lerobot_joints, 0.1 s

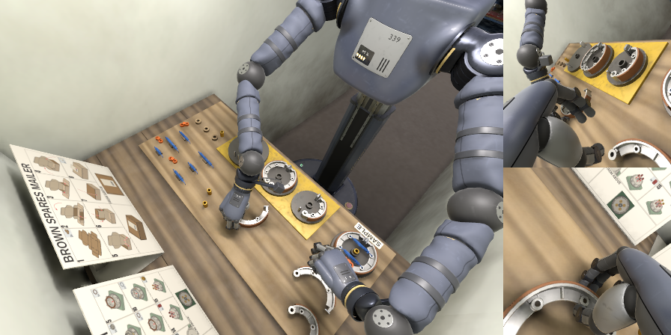R joints 53 12 -77 66 30 -50 45, 622 4 29, 0 0 -100, 94 33 0, 17, tips 15 30 124, 24 63 125, 6 62 125, -10 41 64, -21 39 57. L joints 58 35 -51 46 107 -99 -114, 565 273 145, 2 -24 -97, 44 87 -21, 36, tips 15 -21 124, 23 -72 125, 6 -72 126, -10 -40 66, -22 -39 59. Torso joints 787. Base. Camera 806 240 800, -39 -40 -83, -75 66 3
{"right_j1.pos": 52.7, "right_j2.pos": 12.3, "right_j3.pos": -76.5, "right_j4.pos": 66.0, "right_j5.pos": 29.7, "right_j6.pos": -49.8, "right_j7.pos": 44.6, "right_grip.pos": 18, "right_thumb_x.pos": 14.7, "right_thumb_y.pos": 30.2, "right_thumb_z.pos": 124.0, "right_index_x.pos": 23.8, "right_index_y.pos": 62.8, "right_index_z.pos": 124.9, "right_middle_x.pos": 6.0, "right_middle_y.pos": 62.4, "right_middle_z.pos": 125.1, "right_ring_x.pos": -9.7, "right_ring_y.pos": 40.5, "right_ring_z.pos": 63.9, "right_little_x.pos": -21.2, "right_little_y.pos": 39.0, "right_little_z.pos": 57.2, "left_j1.pos": 58.5, "left_j2.pos": 35.4, "left_j3.pos": -51.4, "left_j4.pos": 45.6, "left_j5.pos": 106.8, "left_j6.pos": -99.2, "left_j7.pos": -114.0, "left_grip.pos": 38, "left_thumb_x.pos": 15.2, "left_thumb_y.pos": -21.3, "left_thumb_z.pos": 124.1, "left_index_x.pos": 23.5, "left_index_y.pos": -72.3, "left_index_z.pos": 125.2, "left_middle_x.pos": 6.4, "left_middle_y.pos": -72.4, "left_middle_z.pos": 125.5, "left_ring_x.pos": -9.8, "left_ring_y.pos": -40.5, "left_ring_z.pos": 66.1, "left_little_x.pos": -21.6, "left_little_y.pos": -38.9, "left_little_z.pos": 59.3, "t1.pos": 786.6, "forward.pos": 0.0, "left.pos": 0.0, "turn_left.pos": 0.0}

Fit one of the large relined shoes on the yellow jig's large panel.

{"right_j1.pos": 53.8, "right_j2.pos": 13.5, "right_j3.pos": -76.1, "right_j4.pos": 68.9, "right_j5.pos": 31.2, "right_j6.pos": -51.7, "right_j7.pos": 43.4, "right_grip.pos": 3, "right_thumb_x.pos": 16.9, "right_thumb_y.pos": 52.8, "right_thumb_z.pos": 116.2, "right_index_x.pos": 21.8, "right_index_y.pos": 52.4, "right_index_z.pos": 122.1, "right_middle_x.pos": 5.8, "right_middle_y.pos": 52.4, "right_middle_z.pos": 121.1, "right_ring_x.pos": -9.7, "right_ring_y.pos": 40.5, "right_ring_z.pos": 61.0, "right_little_x.pos": -20.4, "right_little_y.pos": 39.5, "right_little_z.pos": 55.5, "left_j1.pos": 58.4, "left_j2.pos": 35.5, "left_j3.pos": -51.4, "left_j4.pos": 45.9, "left_j5.pos": 106.8, "left_j6.pos": -99.2, "left_j7.pos": -113.9, "left_grip.pos": 38, "left_thumb_x.pos": 15.4, "left_thumb_y.pos": -21.3, "left_thumb_z.pos": 124.2, "left_index_x.pos": 23.5, "left_index_y.pos": -72.3, "left_index_z.pos": 125.1, "left_middle_x.pos": 6.3, "left_middle_y.pos": -72.4, "left_middle_z.pos": 125.5, "left_ring_x.pos": -9.8, "left_ring_y.pos": -40.5, "left_ring_z.pos": 65.8, "left_little_x.pos": -21.3, "left_little_y.pos": -39.0, "left_little_z.pos": 58.9, "t1.pos": 786.7, "forward.pos": 0.0, "left.pos": 0.0, "turn_left.pos": 0.0}
